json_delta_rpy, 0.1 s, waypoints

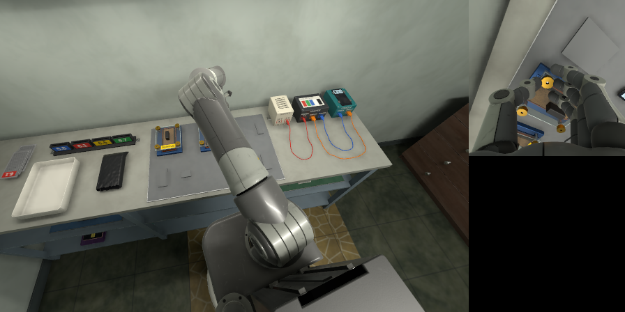R 753 -66 71, 0 0 -100, -93 -36 0, 21, tips 0 -22 176, 30 15 177, 0 22 179, -30 14 177. Camera 5 131 894, 50 -20 -84, -36 -93 0

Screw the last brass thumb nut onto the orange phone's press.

{"arm": {"position": {"x": -0.2, "y": -0.3, "z": -0.5}, "rotation": {"roll": 0.0, "pitch": 0.0, "yaw": -14.9}, "grip": 0.16, "thumb": {"thumb_x": 0.0, "thumb_y": -1.9, "thumb_z": 0.0}, "index": {"index_x": 0.0, "index_y": 2.5, "index_z": 0.0}, "middle": {"middle_x": 0.0, "middle_y": 2.6, "middle_z": 0.0}, "ring": {"ring_x": 0.0, "ring_y": 2.0, "ring_z": 0.0}}}
